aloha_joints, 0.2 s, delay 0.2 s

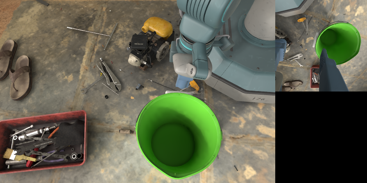R joints -50 77 105 -4 -9 53, 321 353 366, 6 9 -99, -2 100 9, 90. Torso joints 12. Camera 358 588 819, 16 -39 -91, -98 -13 -11
[-0.876, 1.345, 1.837, -0.074, -0.154, 0.928, 1.00, 0.012]

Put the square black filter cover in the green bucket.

[-0.685, 1.458, 1.848, -0.003, -0.394, 0.675, 1.00, 0.012]
